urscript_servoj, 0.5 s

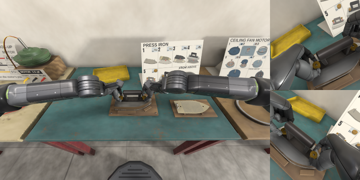R joints 104 44 -98 118 -118 54 -106, 489 -54 70, -9 27 -96, 96 29 -1, 9, tips 16 30 124, 16 64 125, 7 44 68, -10 40 60, -21 40 54. L joints 100 47 -93 123 54 -65 88, 488 82 71, -2 -29 -96, -100 5 1, 9, tips 14 -30 124, 15 -63 125, 6 -44 68, -10 -40 60, -21 -40 55. Torso joints 179. Base. Head 0 37. Camera 165 1 479, 68 0 -73, 0 -100 0
servoj([1.8135, 0.7620, -1.7045, 2.0636, -2.0523, 0.9498, -1.8557]) # right
rq_move(232) # right
set_thumb([0.016, 0.030, 0.124]) # right
set_index([0.016, 0.064, 0.125]) # right
set_middle([0.007, 0.044, 0.068]) # right
set_ring([-0.010, 0.040, 0.060]) # right
set_little([-0.021, 0.040, 0.054]) # right
servoj([1.7441, 0.8138, -1.6262, 2.1504, 0.9496, -1.1325, 1.5419]) # left
rq_move(232) # left
set_thumb([0.014, -0.030, 0.124]) # left
set_index([0.015, -0.063, 0.125]) # left
set_middle([0.006, -0.044, 0.068]) # left
set_ring([-0.010, -0.040, 0.060]) # left
set_little([-0.021, -0.040, 0.055]) # left
set_torso([0.179])
set_base([0.000, 0.000, 0.0000])
set_head([-0.0001, 0.6492])

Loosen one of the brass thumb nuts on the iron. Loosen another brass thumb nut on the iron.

servoj([1.7834, 0.7613, -1.6674, 1.8255, -1.4167, 0.8042, -2.8907]) # right
rq_move(255) # right
set_thumb([0.015, 0.033, 0.123]) # right
set_index([0.016, 0.062, 0.124]) # right
set_middle([0.007, 0.044, 0.066]) # right
set_ring([-0.010, 0.041, 0.057]) # right
set_little([-0.021, 0.041, 0.052]) # right
servoj([1.7745, 0.4652, -1.6454, 2.0946, 0.9522, -1.8524, 2.5123]) # left
rq_move(255) # left
set_thumb([0.014, -0.032, 0.123]) # left
set_index([0.016, -0.060, 0.125]) # left
set_middle([0.006, -0.044, 0.065]) # left
set_ring([-0.010, -0.040, 0.059]) # left
set_little([-0.021, -0.040, 0.053]) # left
set_torso([0.177])
set_base([0.000, 0.000, -0.0003])
